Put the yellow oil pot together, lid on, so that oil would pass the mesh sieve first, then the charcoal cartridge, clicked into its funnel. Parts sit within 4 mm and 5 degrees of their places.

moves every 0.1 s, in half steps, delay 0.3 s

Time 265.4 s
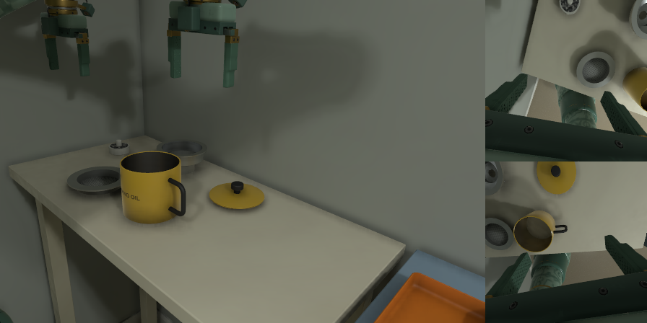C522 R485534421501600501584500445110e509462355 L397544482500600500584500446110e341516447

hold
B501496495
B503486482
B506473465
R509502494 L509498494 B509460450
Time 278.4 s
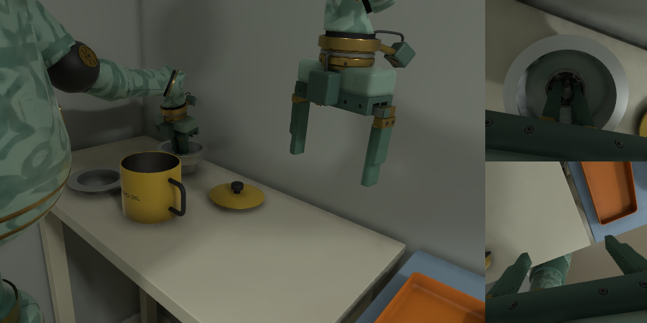C522 R533549364501600500561500420110e535473295 L464600492512598515580500440014e427530419

hold
L499496502
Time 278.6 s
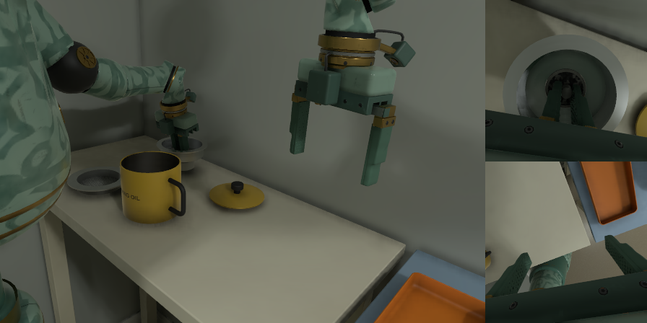C522 R533549364501600500561500420110e535473295 L464598491512598515580500440014e426530419

Le486506505
Le477512511
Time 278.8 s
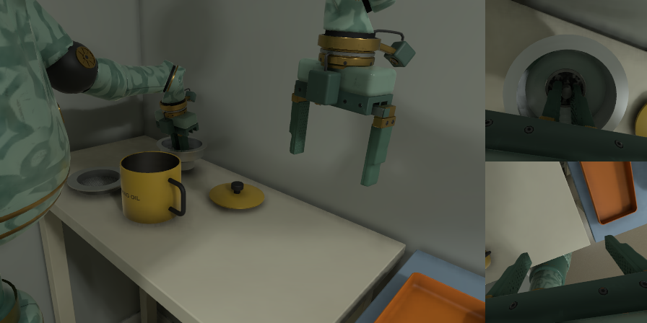C522 R533549364501600500561500420110e535473294 L464598491512598515580500440014e426530419

L498494499
L500482497e488508499
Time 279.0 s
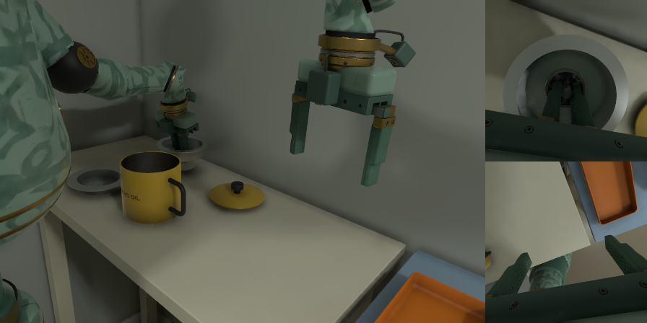C522 R533549364501600500561500420110e535473295 L464598491512598515580500440014e426530419

L500462487500502500500e491510486
L493442465500506500500e482520467
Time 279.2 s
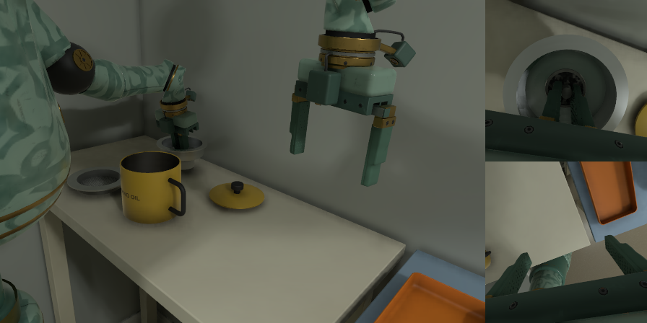C522 R533549364501600500561500420110e535473295 L464598492512598516580500440014e424531420

L491430441500512500500e477526451
L490430426500514500500e468528449
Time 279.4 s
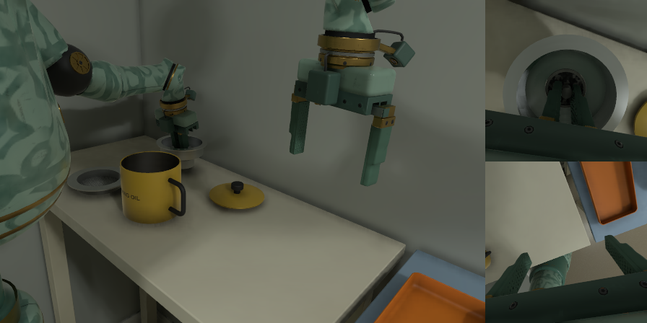C522 R533549364501600500561500420110e535473295 L464596491512598515580500440014e423532420

L491432418500516500500e454530461
L489436414497516500500e437530481
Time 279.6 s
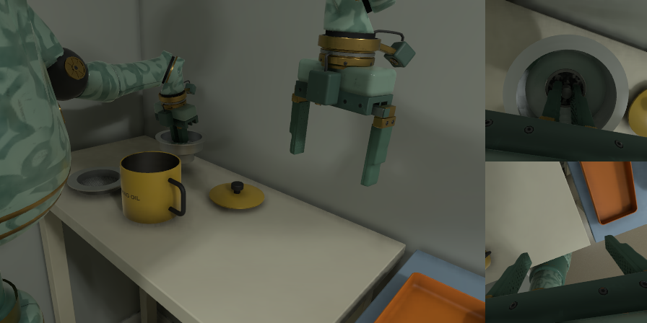C522 R533549364501600500561500420110e535473295 L464591488512598516579500439014e421534417

L487440413497518500500e437526488
L486450408497520500500e446520482
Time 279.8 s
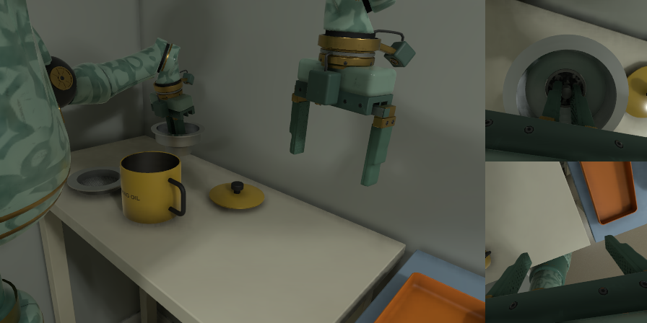C522 R533549364501600500561500420110e535473295 L463583481513598516576500435014e418537411

L488460402497520500500e453518473
L487474396500522500500e452516467
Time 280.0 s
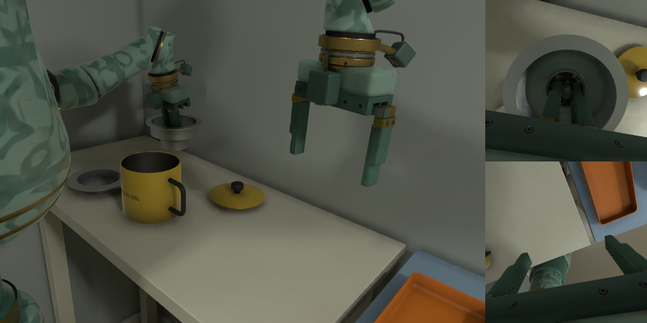C522 R533549364501600500561500420110e535473295 L462576472514598515572500431014e412540408

L487486396500522500500e445514470
L486494398497522500500e447510468
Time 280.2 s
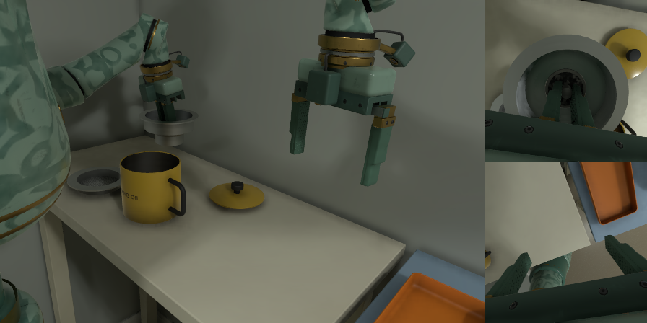C522 R533549364501600500561500420110e535473295 L461571463515598514567500426014e406543406

L487502411497518500500e453506473
L489512437499512502500e464504478
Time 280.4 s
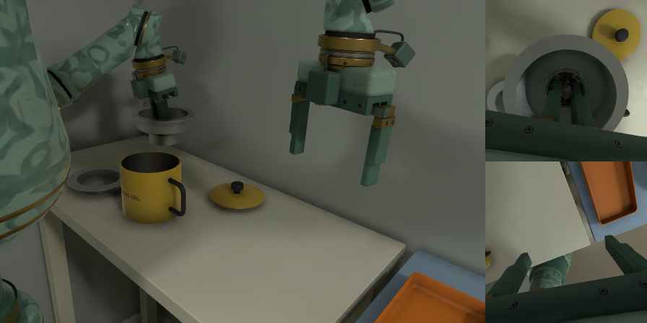C522 R533549364501600500561500420110e535473295 L459568452516598513561500421014e401544402

L493514465500506500500e476504489
L498508486e488502499
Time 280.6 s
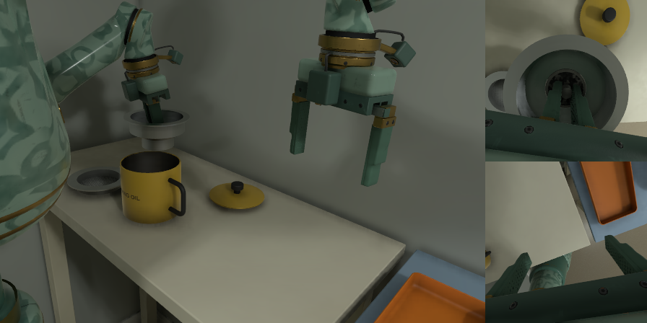C522 R533549364501600500561500420110e535473295 L458567442517598511555500416014e395545399

L500502497e496500502
Le500498503
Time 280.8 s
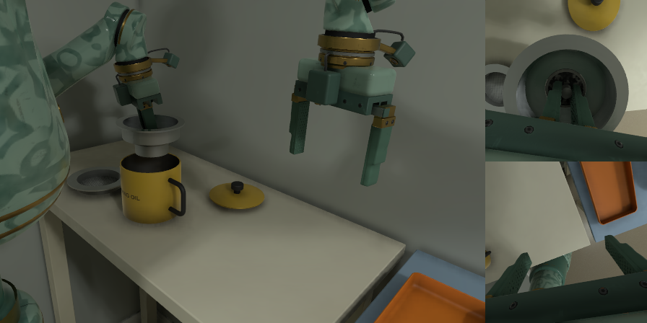C522 R533549364501600500561500420110e535473295 L457568434517598510551500414014e391546396

hold
hold
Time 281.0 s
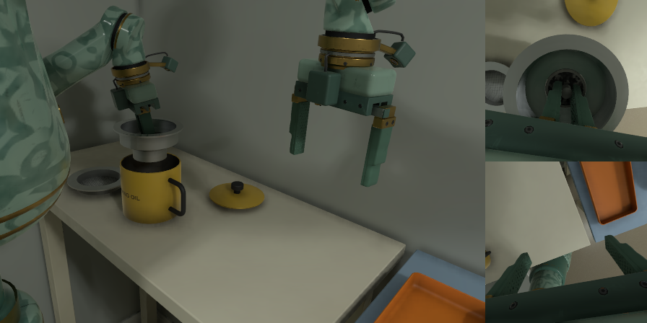C522 R533549364501600500561500420110e535473294 L457569433518598510550500413014e390546396

L500516500e494500498
L500534500e489500494
